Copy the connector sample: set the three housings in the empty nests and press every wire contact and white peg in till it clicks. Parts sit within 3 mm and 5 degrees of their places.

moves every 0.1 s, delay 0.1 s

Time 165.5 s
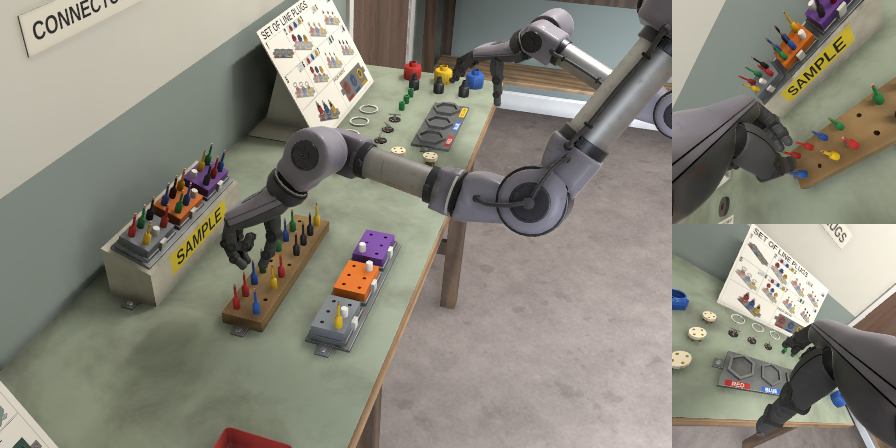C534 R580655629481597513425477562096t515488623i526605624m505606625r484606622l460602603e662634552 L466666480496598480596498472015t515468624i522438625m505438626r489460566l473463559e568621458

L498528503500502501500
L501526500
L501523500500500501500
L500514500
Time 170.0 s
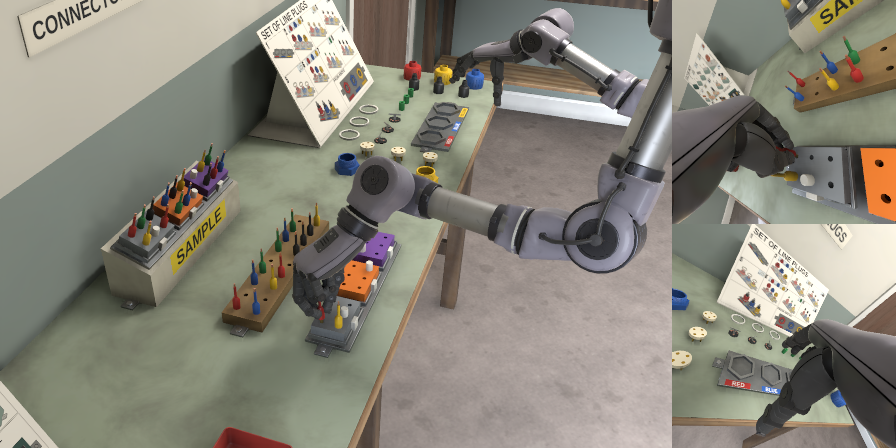C534 R580656629481597513425477562096t515488623i526605624m505606625r484606622l460602603e662634552 L495677463505598480596500527002t515461624i521444625m505445626r488457556l472460551e591629446

L504513499
L506515499
L507519499
L508519499
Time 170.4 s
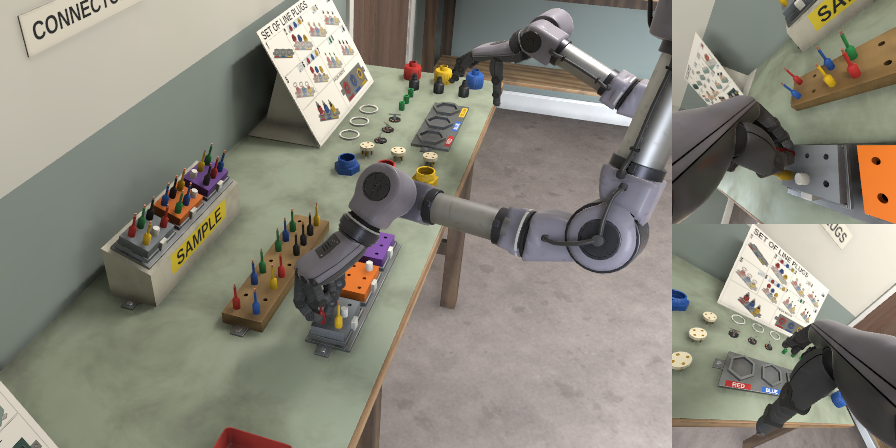C534 R580655629481597513425477562096t515488623i526605624m505606625r484606622l460602603e662633552 L495679463504598479596502527002t514462624i521446625m505445625r488457556l472460551e592629446

hold
L508517499
hold
L507515499
L503508500
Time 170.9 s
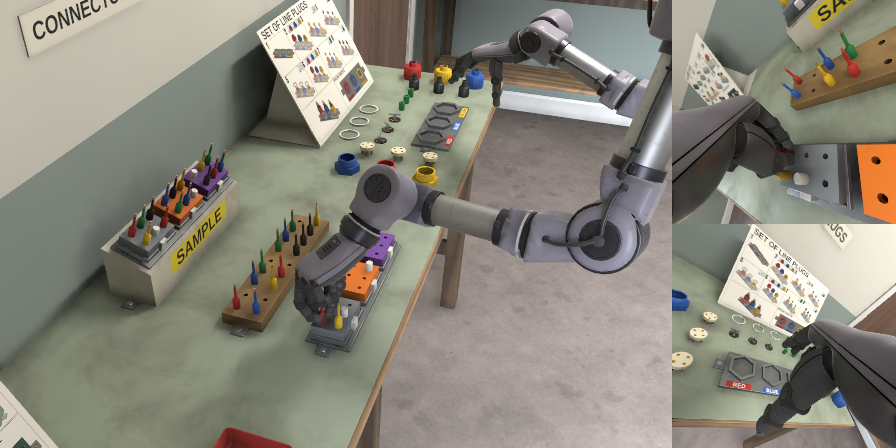C534 R579656629481597513425477562096t515488623i526605624m505606625r484606622l460602603e662633552 L495679463503598479596502527001t514463624i521447624m505446625r488457556l472460551e593630446

L500500500
L499497500
L499496500
L499496500
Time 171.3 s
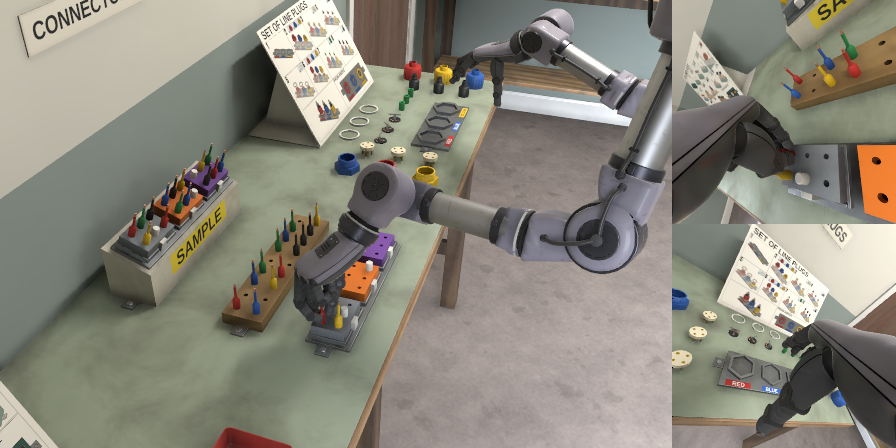C534 R580656629481597513425477562096t515488623i526605624m505606625r484606622l460602603e662634552 L495679463505598480596500527002t514462624i521446625m505445625r488457556l472460551e591629446

hold
hold
hold
L500501500t502482493i499508497m500509496
L500503500t501500500i500501500m500501500
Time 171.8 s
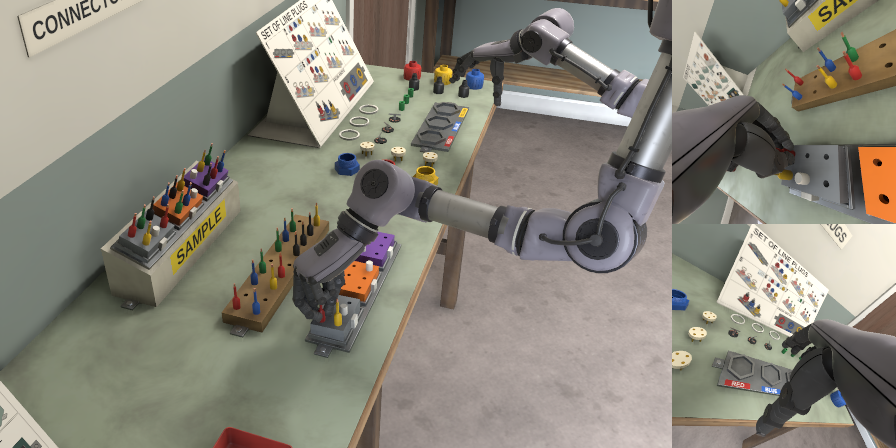C534 R580655629481597513425477562096t515488623i526605624m505606625r484606622l460602603e662634552 L495678463505598480596500527002t514462624i521446625m505445625r488457556l472460551e591629446

L500503500t500501500i500499500m500499500
hold
Lt500499499i500499499m500499499
Lt500500499i500499500
Lt500503499i501495500m500495499r500500501
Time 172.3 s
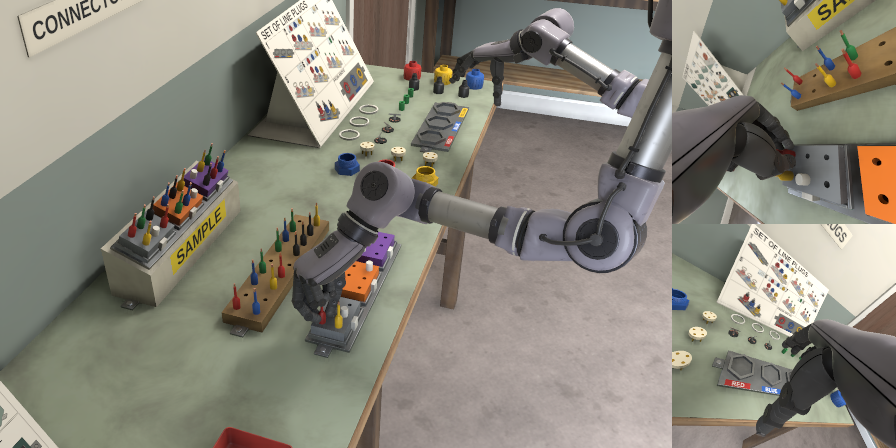C534 R580656629481597513425477562096t515488623i526605624m505606625r484606622l460602603e662634552 L495679463505598480596500527007t514466624i521444625m505443625r488457556l472460551e591629446

Lt500504500i501492501m500493500r500502505l500501504
Lr500503506l501503505
L500499500i500497500m500498500r500503507l501502506
L500491500t501500500m500501500r500501506l500501505
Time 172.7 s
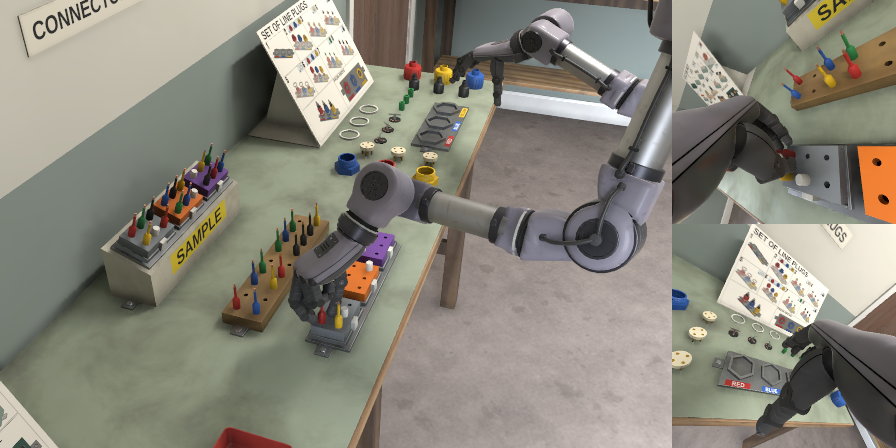C534 R580656629481597513425477562096t515488623i526605624m505606625r484606622l460602603e662634552 L495679463505598480596500527018t514469624i522437625m505436625r489460561l473462555e591629446

L499481501i500501500l500500504
L493476507500502500500
L485477515500505499500
L474482529500509499500
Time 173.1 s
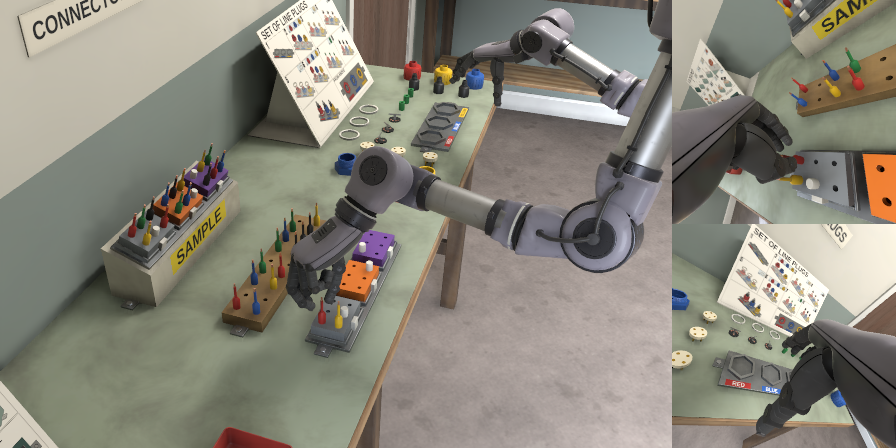C534 R580656629481597513425477562096t515488623i526605624m505606625r484606622l460602603e662634552 L493671465505598480597501525016t515469624i522437625m505438625r489460565l473463559e590629446

L465488540500512499500
L462492547501514499500
L463494549501514500500
L467497548500514501500
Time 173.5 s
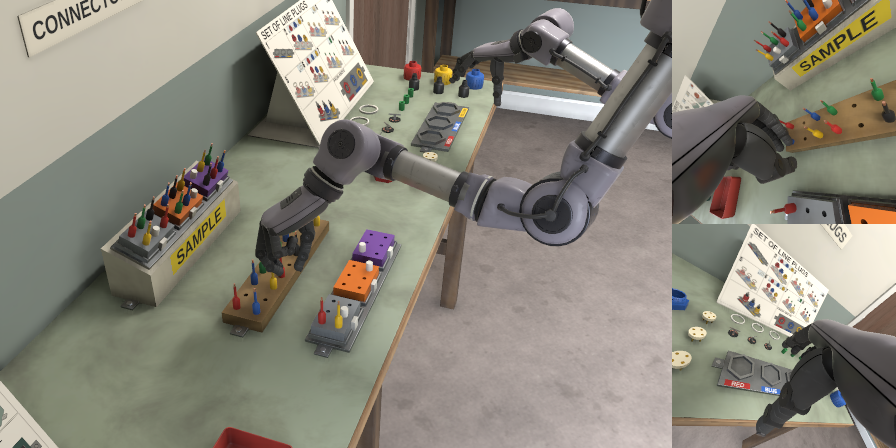C534 R580655629481597513425477562096t515488623i526605624m505606625r484606622l460602603e662634552 L479666481503598480600499508016t515469624i522438625m505438625r489460565l473462559e579627459

L472502546499514502500
L481511534500510501500
L490519519500506501500
L497524506
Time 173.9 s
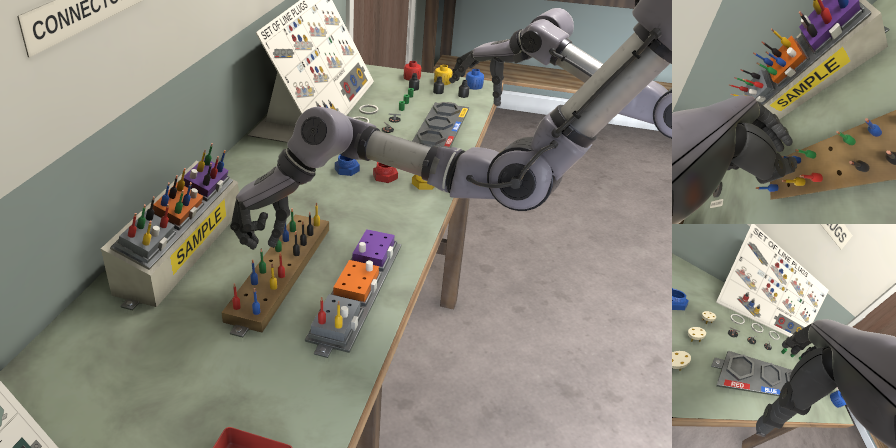C534 R580655630481597513425477562096t515488623i526605624m505606625r484606622l460602603e662634552 L469668497499598479600499492016t515469624i522438625m505438625r489460565l473462559e570623476

L500526501
L500524500
L500521500
L500513500
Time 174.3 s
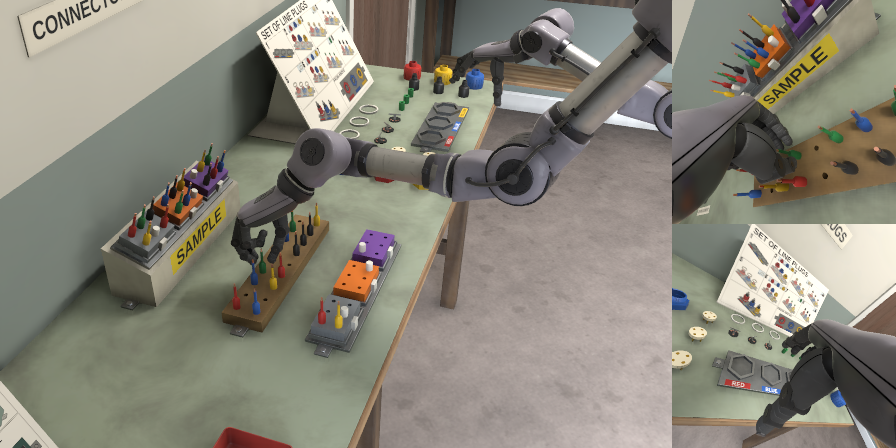C534 R580656629481597513425477562096t515488623i526605624m505606625r484606622l460602603e662634552 L468678498498598479600500491016t515469624i522438625m505438625r489460565l473462559e570622478

hold
hold
hold
Lt500498500i500503500m500503500
Lt500497500i500505500m500504500
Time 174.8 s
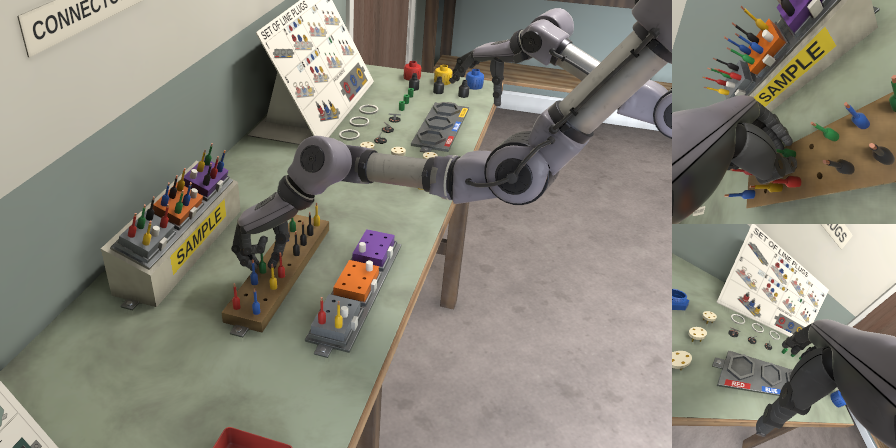C534 R580656629481597513425477562096t515488623i526605624m505606625r484606622l460602603e662634552 L468680498498598479600500491016t515469624i522438625m505438625r489460565l473462559e570622479

Lt500497500m500505500
Lt500497500i499505500m500505500
Lt500497500i500505500m500505500
Lt500499500i499505500m500505500
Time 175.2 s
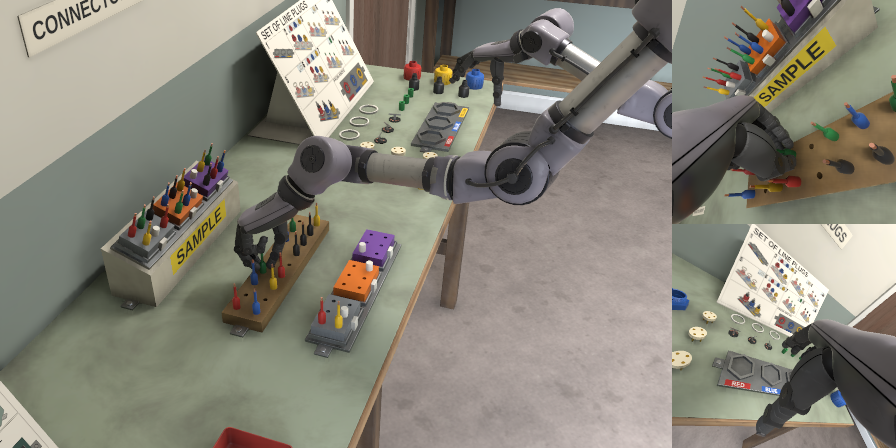C534 R580656629481597513425477562096t515488623i526605624m505606625r484606622l460602603e662634552 L468680498498598479600500491008t515466624i521443626m505443625r489460565l473462559e570622479

Li500502500m500501500
Lt501486496i499507497m500506497r500500499l500500499
Lt503473489i499512494m500511493r500500497l500500497
Lt504465482i499517491m500516490
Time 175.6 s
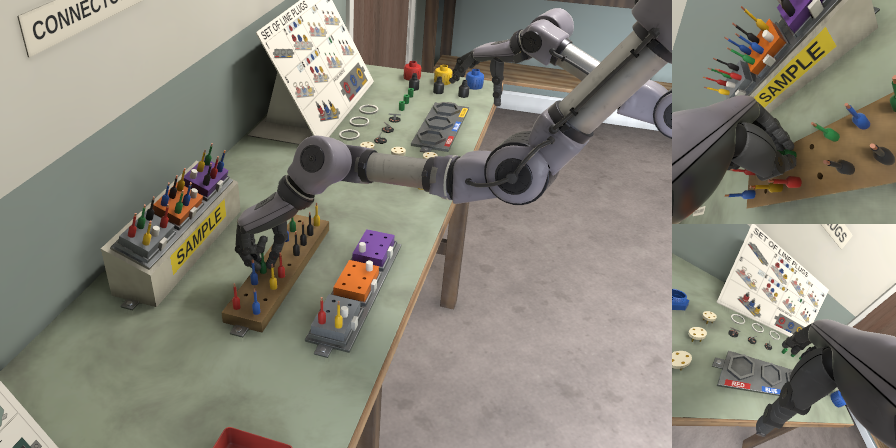C534 R580656629481597513425477562096t515488623i526605624m505606625r484606622l460602603e662634552 L468680498498598479600500491005t515465624i521446625m505445625r489460565l473462559e570622479

L500496500t503473488i499513494m500513493r500500497
L500488500t502478491i499511495m500511494r500500497l500500498
L500479500l500500498
L500472500r500500497l500500498
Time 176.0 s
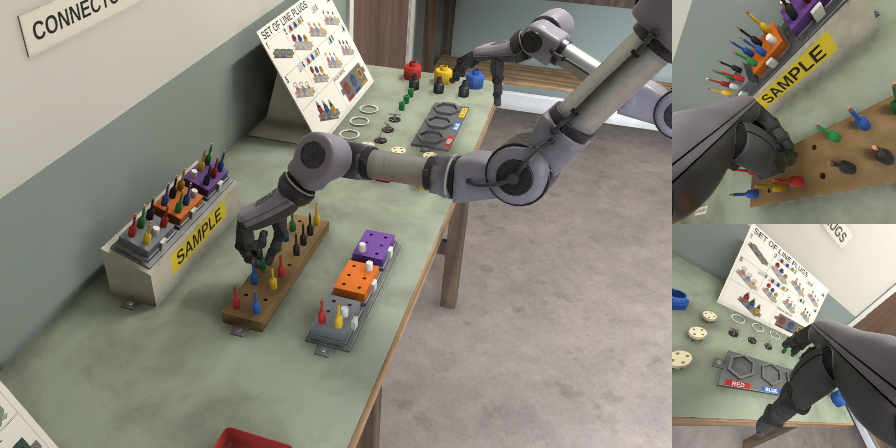C534 R580656629481597513425477562096t515488623i526605624m505606625r484606622l460602603e662634552 L468677498498598479600500491003t515463624i521446625m505445625r489460561l473462556e570623478

L503470495500499500500r500499497l500499498
L509472487500498500500
L519480474500495499500t503477490i499513495m500513493r500499498l500499498
L529490463500492499500t503473488i499514494m500515492r500499498l500499498
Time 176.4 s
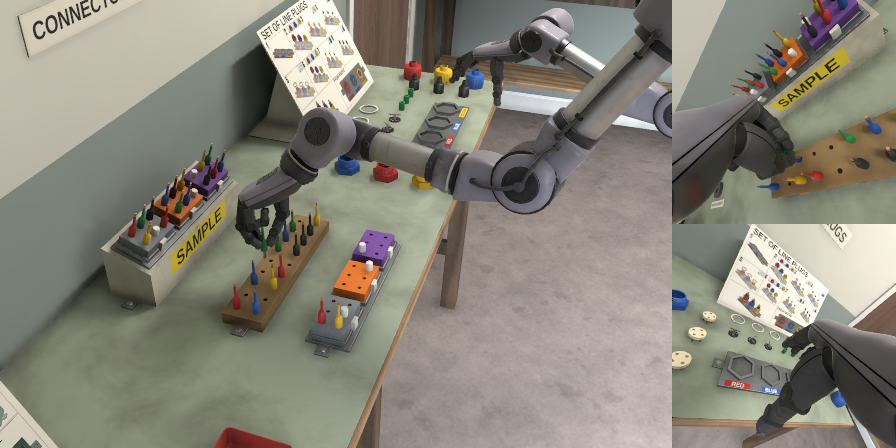C534 R580655629481597513425477562096t515488623i526605624m505606625r484606622l460602603e662634552 L471666495498598479600501493003t515463624i521446625m505445625r488459558l473462553e571624475

L537497457500491500500t504470486i499516493m500516491
L543500456500491500500t504469484i499517492m500517490r500499499
L544502460500493500500r500499499l500499499
L541505466500494499500
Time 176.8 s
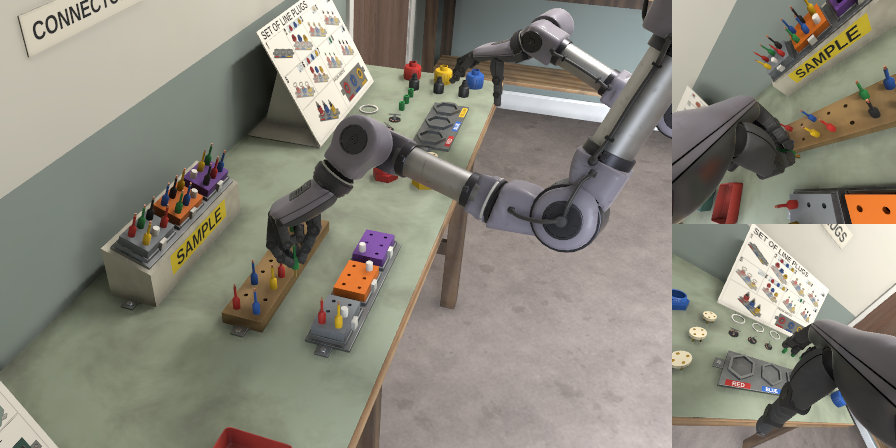C534 R580656629481597513425477562096t515488623i526605624m505606625r484606622l460602603e662634552 L486664478500598479600501505002t516462623i521446625m505445625r488458556l472461552e582629457

L532510476500496499500
L517516488
L505517497t503473487i499516493m500516491
L500512501t502480491i499512495m500512493r500499500
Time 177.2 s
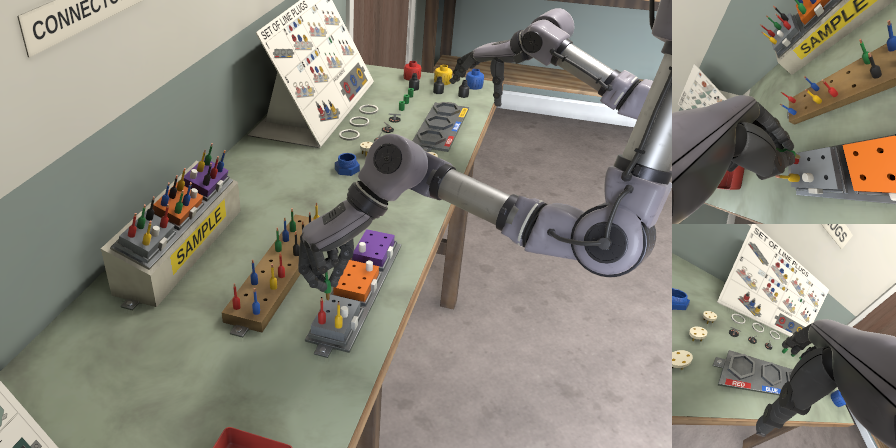C534 R580656629481597513425477562096t515488623i526605624m505606625r484606622l460602603e662634552 L497669469501598480600501509002t516462623i521446625m505445625r488457555l472460551e593629444

L500506500
hold
hold
hold
L499504500
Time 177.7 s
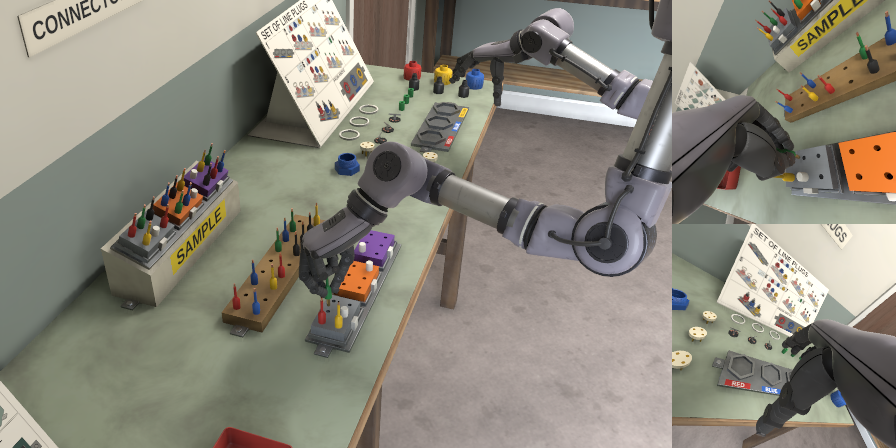C534 R580656629481597513425477562096t515488623i526605624m505606625r484606622l460602603e662634552 L497671470502598479600500509003t515463623i521446625m505445625r488456555l472460551e594630445

L499508500
L499509501
L499507501
L499506500
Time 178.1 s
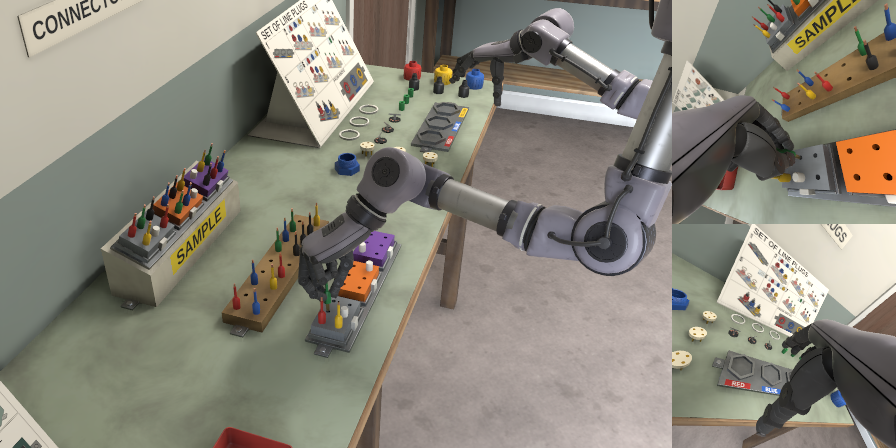C534 R580656629481597513425477562096t515488623i526605624m505606625r484606622l460602603e662634552 L497674470502598479600500509003t515463623i521446625m505445625r488456555l472460551e594630446

L500505499
L501503500
hold
hold
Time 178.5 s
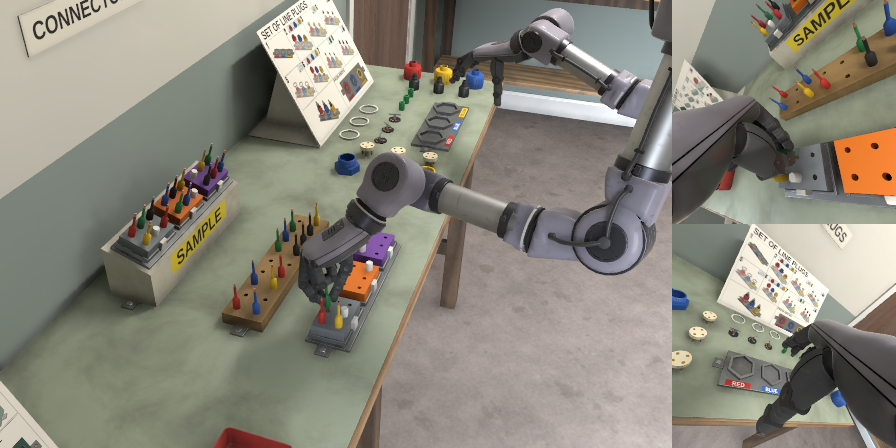C534 R580656629481597513425477562096t515488623i526605624m505606625r484606622l460602603e662634552 L497676470502598479600500509003t515463623i521446625m505445625r488456555l472460551e594630446

hold
L500505500
L501510500
L503513499
L505513499
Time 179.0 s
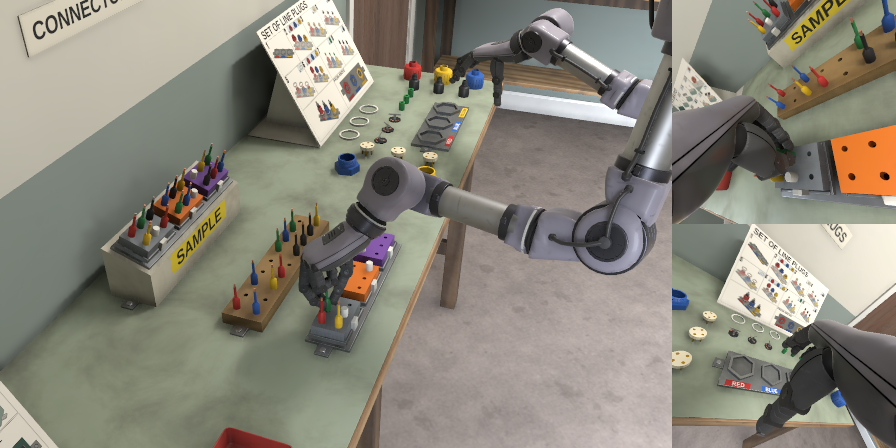C534 R580656629481597513425477562096t515488623i526605624m505606625r484606622l460602603e662634552 L497678470502598479600500509002t515463623i521446625m505445625r488456555l472460551e595630447

L506514498t502477490m500512493
L508518498t502473488i499513494m500513493
L508518498t504469486i499515493m500514493
L508517498500499498500t505468484m500515492
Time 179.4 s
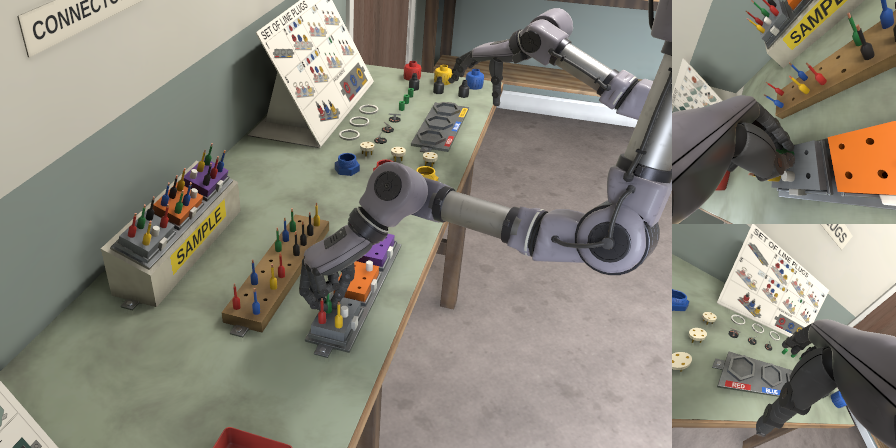C534 R579655629481597513425477562096t515488623i526605624m505606625r484606622l460602603e662633552 L497680470500598479600502509002t515463623i521448624m505445624r488456555l472460551e596631447

Li499515493
hold
L507514498
L503507499
L499500500
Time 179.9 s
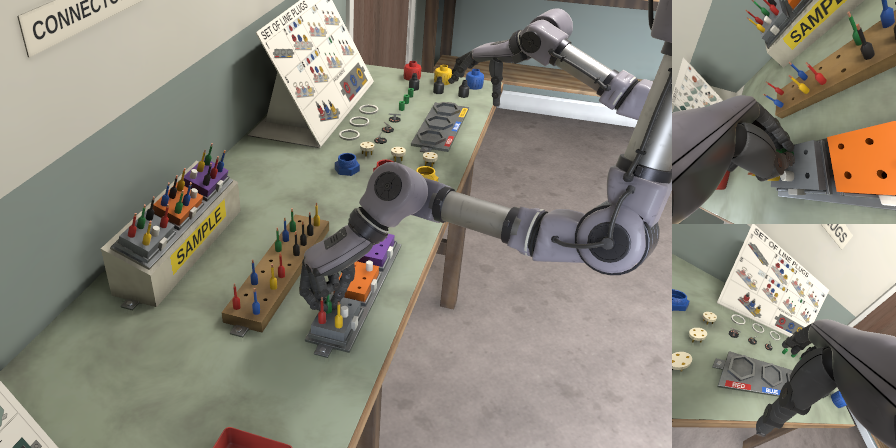C534 R579656629481597513425477562096t515488623i526605624m505606625r484606622l460602603e662634552 L497680470500598479600502510001t515463623i521448624m505445624r488456555l472460551e597631447

L498497500
L498496500
L499496500t504472487i499514494m500515493
Lt503479492i499511496m500512495
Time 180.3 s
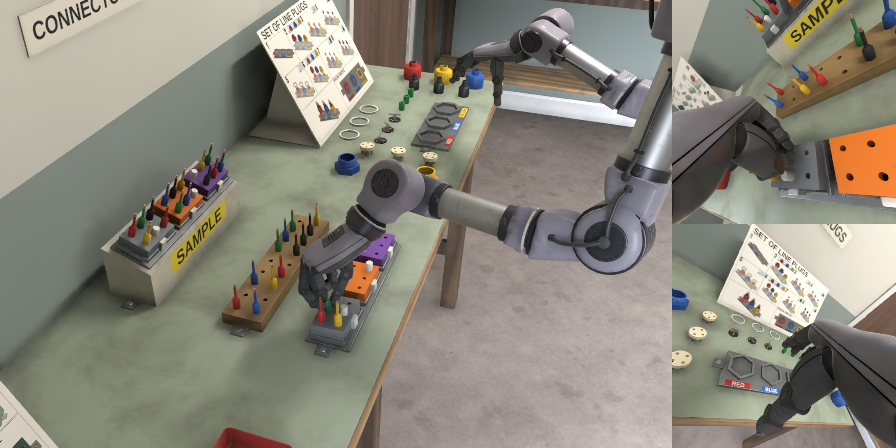C534 R580655629481597513425477562096t515488623i526605624m505606625r484606622l460602603e662634552 L497678470502598479600500510002t515463623i521447624m505445624r488456555l472460551e595631447

Lt503479491i499511495
hold
Lt502478491
Lt502481493i499509496m500510495
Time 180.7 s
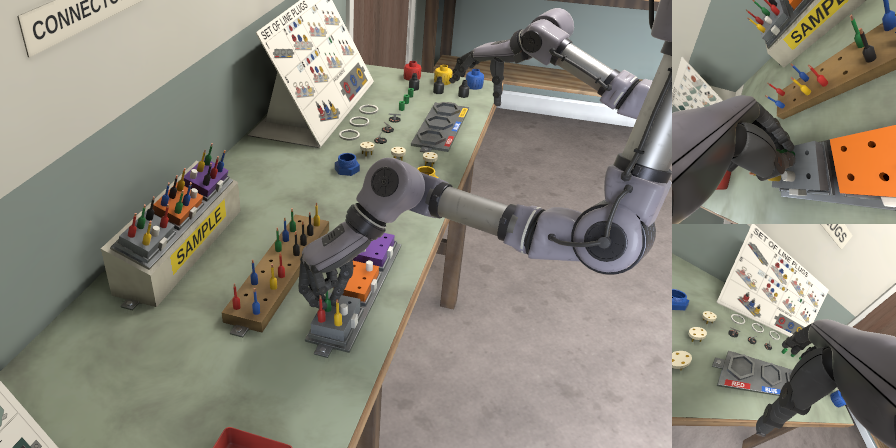C534 R580655629481597513425477562096t515488623i526605624m505606625r484606622l460602603e662634552 L497678470502598479600500510002t515463623i521447625m505445625r488456555l472460551e595630447

L499501500t501492497i500504498m500504498
L500503500t500500499i500499500m500499500
L500503500t500501500
Li500499500m500499500
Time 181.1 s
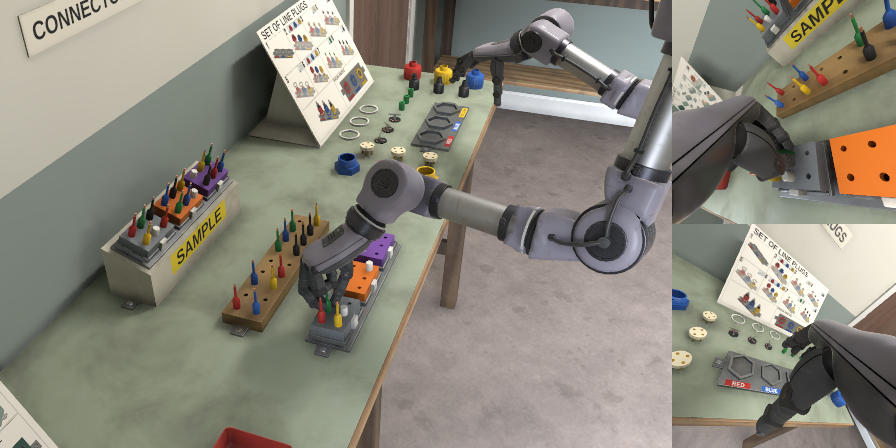C534 R580656629481597513425477562096t515488623i526605624m505606625r484606622l460602603e662634552 L497679470502598479600500510006t515466623i521446625m505444625r488456555l472460551e595630447

Li500499500m500499500
Lt500501500i500497500m500498500
Lt500503499i500496500m500495500
Lm500496500
L500499500m500498500
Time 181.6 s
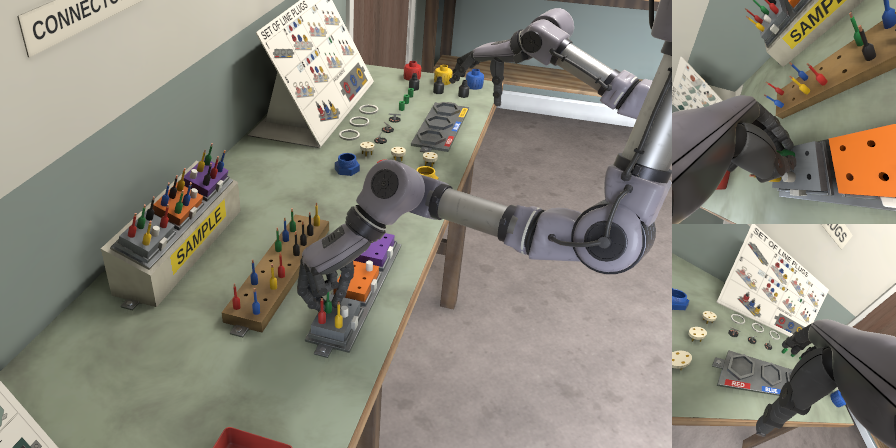C534 R580656629481597513425477562096t515488623i526605624m505606625r484606622l460602603e662634552 L497679470502598479600500510010t515467624i521443625m505441625r488456555l472460551e595630447

L500492500t500500501i500496501m500499500r500502504l500501503
L499482500m500499500r500503506l500501504
L494475506500503500500r500502507l500501505
L488474514500507499500r500501506l500501505
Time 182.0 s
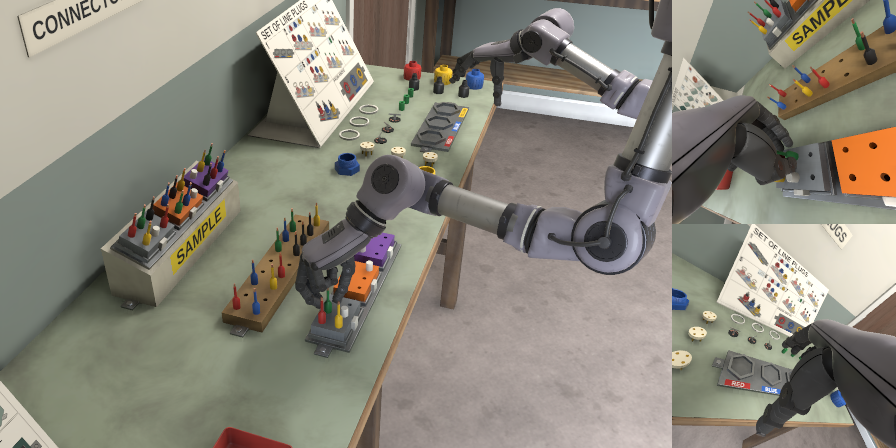C534 R580656629481597513425477562096t515488623i526605624m505606625r484606622l460602603e662634552 L497675470502598479600500510015t515469624i522439625m505439625r488458559l473461553e594630447

L478478527500514498500i500499500r500501505l500501504
L469484538500520498500l500501503
L464491546500523500500
L466497546500522501500
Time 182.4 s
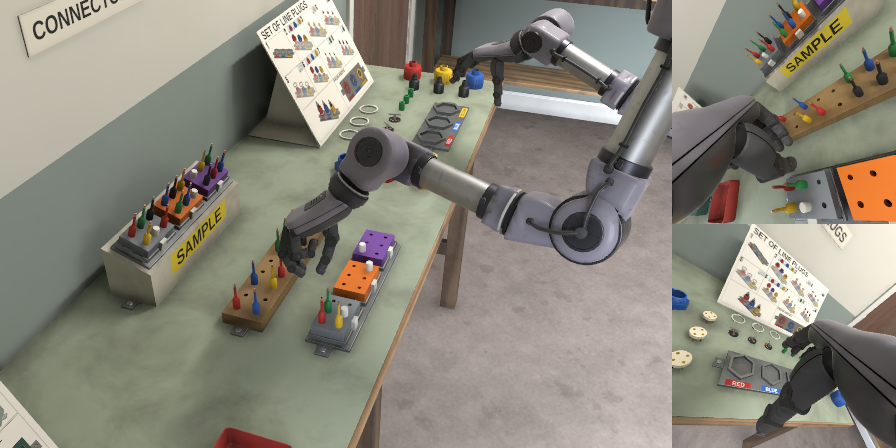C534 R580656629481597513425477562096t515488623i526605624m505606625r484606622l460602603e662634552 L489667479500598479600498492016t515469624i522438625m505438625r489460565l473462558e586629453

L475508535501517502500
L485518521501510502500
L495526509500505501500
L499526502
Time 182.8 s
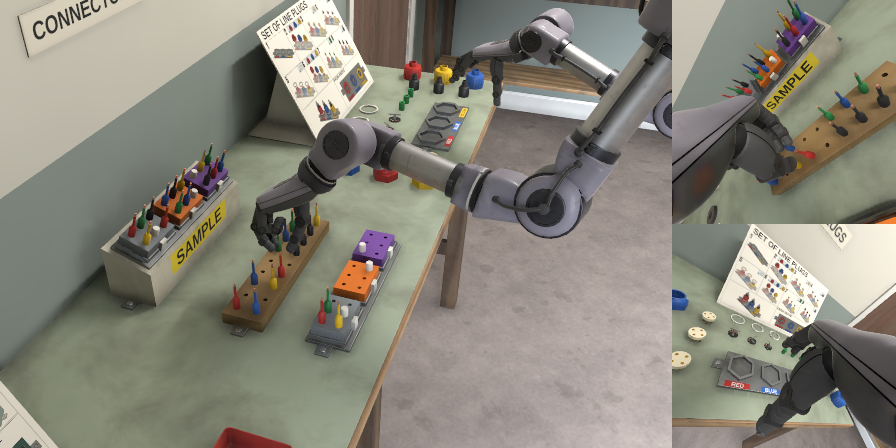C534 R580655629481597513425477562096t515488623i526605624m505606625r484606622l460602603e662634552 L477669494493598480595500468016t515468624i522438625m505438625r489460566l473462559e578627465

L500525500
L501522499
L501515500
hold
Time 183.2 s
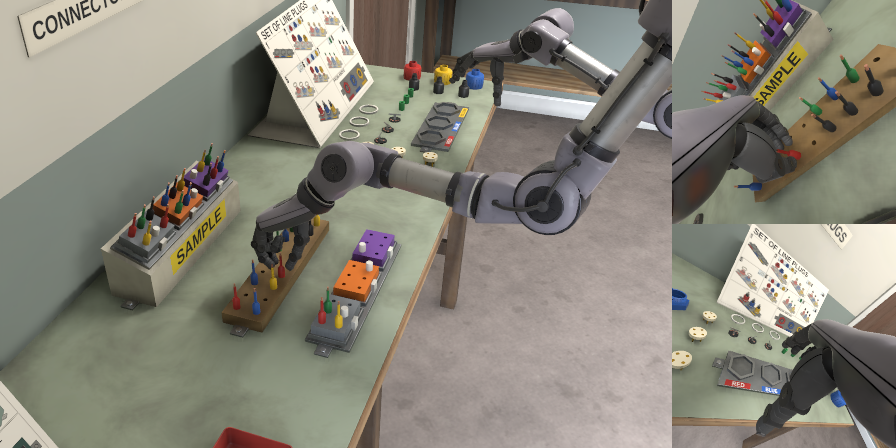C534 R580656629481597513425477562096t515488623i526605624m505606625r484606622l460602603e662634552 L477679495493598480594500467016t515468624i522438625m505438625r489460566l473462559e579628467

hold
hold
Li500502500m500501500
Lt500496500i500505500m500504500
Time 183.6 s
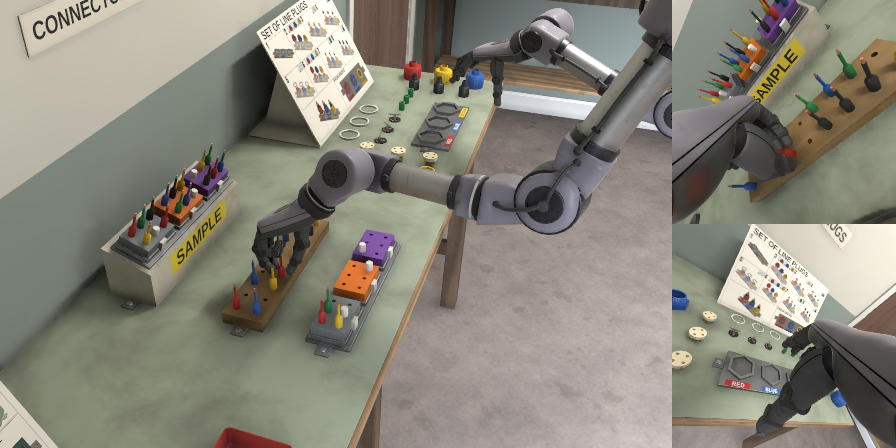C534 R580656629481597513425477562096t515488623i526605624m505606625r484606622l460602603e662634552 L477680495493598480594500467016t515468624i522438625m505438625r489460566l473462559e579628468

Li499506500m500505500
Lt500496500i499506500m500505500
Lt500496500i499506500m500505500
Lt500501500i500502499m500505500
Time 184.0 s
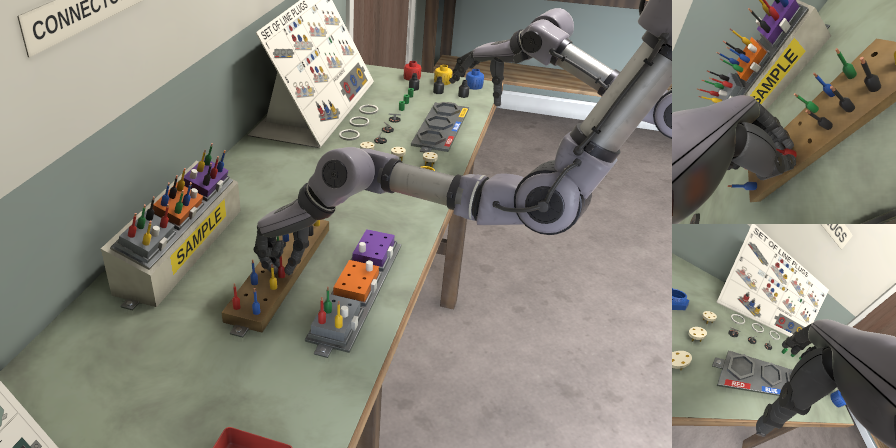C534 R580656629481597513425477562096t515488623i526605624m505606625r484606622l460602603e662634552 L477680495493598480594500467008t515466624i521443626m505443625r489460566l473462559e579628467

Lt501496499i500504499m500502499
Lt502482493i499509496m500507496r500500498l500500499
Lt504468486i499515494m500511493r500500497l500500497
Lt503474489i499513494m500510494
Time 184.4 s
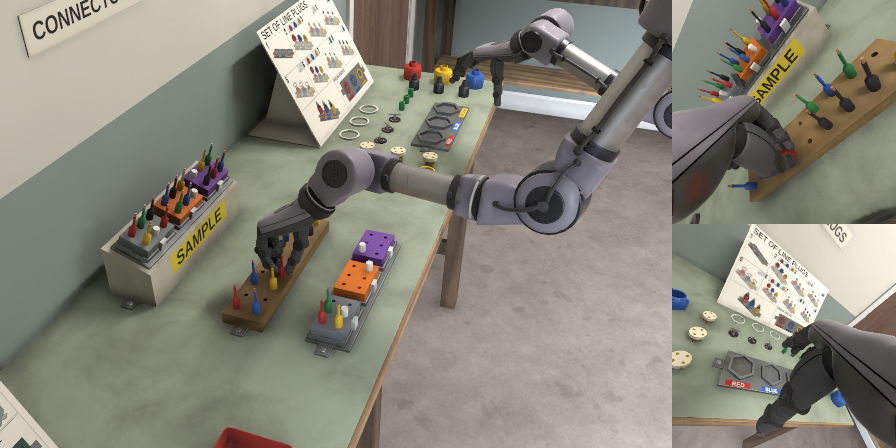C534 R580656629481597513425477562096t515488623i526605624m505606625r484606622l460602603e662634552 L477680495493598480594500467004t515464624i521445626m505445625r489460565l473462559e579628467

Li499514494m500512494r500500497
L500494500t503475489r500500497l500500498
L500485499i499515494m500513493l500500498
L502477496500499500500t503474489r500500497l500500498
